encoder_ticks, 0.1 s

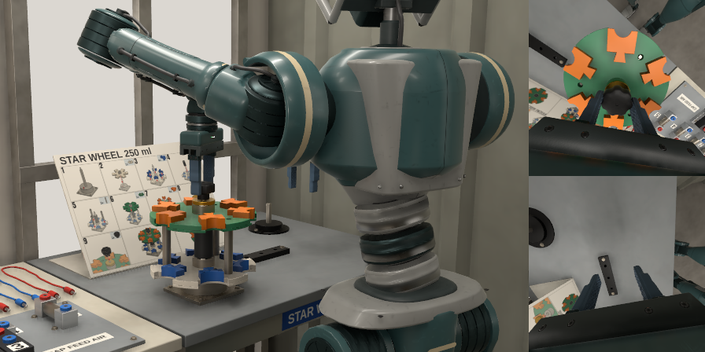R joints 87 36 -92 81 -92 86 122, 540 -196 182, 0 0 -100, -97 -23 0, 59. L joints 116 34 -120 107 -73 71 100, 432 141 230, -1 1 -100, -58 81 1, 47. Torso joints 490. Base. Camera -879 831 527, 83 -53 -18, -54 -84 1
3038,2452,1005,2964,1000,3029,3435,59,3364,2438,687,3269,1215,2859,3187,47,490,0,0,2048

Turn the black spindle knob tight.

3037,2452,1004,2963,999,3028,3434,59,3339,2448,717,3266,1199,2878,2866,42,491,0,0,2048
